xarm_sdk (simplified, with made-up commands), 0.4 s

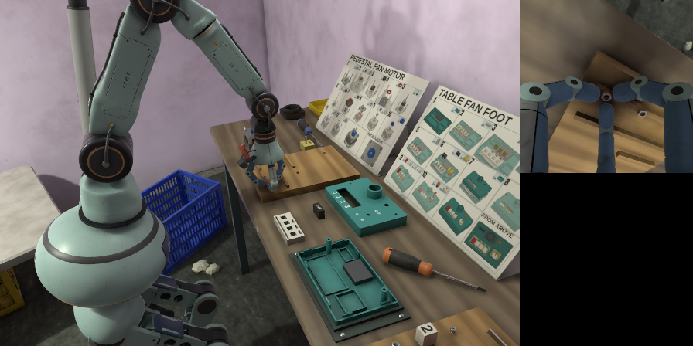R 356 -7 33, -1 0 -100, 2 100 0, 17, tips 0 -16 133, 14 8 133, -14 8 133. Base. Camera 107 -934 633, 20 84 -50, 95 -29 -9
arm.set_servo_cartesian([356.3, -7.0, 32.5, 180.0, -0.3, 178.6])
arm.set_gripper_position(99)
arm.move_thumb(0.0, -16.2, 132.7)
arm.move_index(14.3, 7.9, 132.8)
arm.move_middle(-14.1, 8.1, 132.5)
base.move(0.0, 0.0, 0.0)

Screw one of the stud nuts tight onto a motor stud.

arm.set_servo_cartesian([356.5, -7.2, 32.5, 180.0, -0.2, 178.6])
arm.set_gripper_position(34)
arm.move_thumb(0.0, -11.2, 132.7)
arm.move_index(8.6, 4.7, 132.8)
arm.move_middle(-10.1, 6.1, 132.5)
base.move(0.1, -0.2, 0.0)
